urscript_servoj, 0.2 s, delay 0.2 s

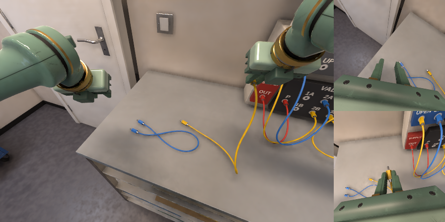R joints 131 54 -99 127 112 -106 116, 503 -234 1079, 56 -10 -82, -18 -98 0, 13. L joints 90 48 -64 128 104 -127 119, 517 201 1017, 57 5 -82, 7 -100 0, 31. Torso joints 252. Base. Head 0 46. Camera 184 0 1287, 69 0 -72, 0 -100 0
servoj([2.2938, 0.9492, -1.7255, 2.2253, 1.9531, -1.8451, 2.0299]) # right
rq_move(224) # right
servoj([1.5644, 0.8301, -1.1198, 2.2386, 1.8084, -2.2167, 2.0824]) # left
rq_move(184) # left
set_torso([0.252])
set_base([0.000, 0.000, 0.0000])
set_head([-0.0005, 0.8027])

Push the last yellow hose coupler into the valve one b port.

servoj([2.2914, 0.9503, -1.7253, 2.2259, 1.9507, -1.8431, 2.0286]) # right
rq_move(255) # right
servoj([1.6443, 0.4550, -1.4072, 2.0136, 1.7823, -2.3655, 2.6172]) # left
set_base([0.000, 0.000, 0.0002])
set_head([-0.0005, 0.8010])
